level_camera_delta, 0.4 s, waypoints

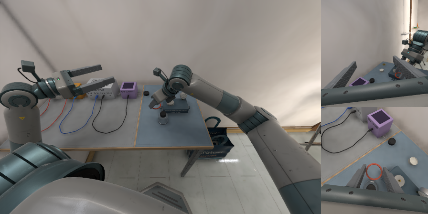R -28 423 425, -38 85 38, 71 0 70, 58. L -243 239 424, 75 7 66, 66 0 -75, 128. Camera 527, 0 73 68, 100 0 0

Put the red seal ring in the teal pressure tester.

R582506556500514500492 L500500500500500500500
